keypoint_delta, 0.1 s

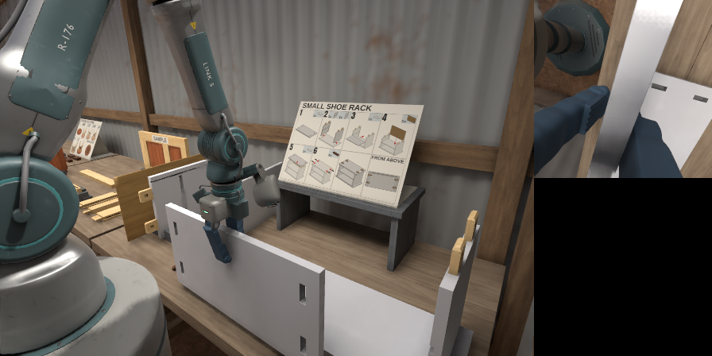R -93 382 597, 0 100 0, 66 0 75, 18. Base. Camera 1361, -2 33 94, 100 5 0

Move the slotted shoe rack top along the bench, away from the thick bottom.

R481495517511500513488500487
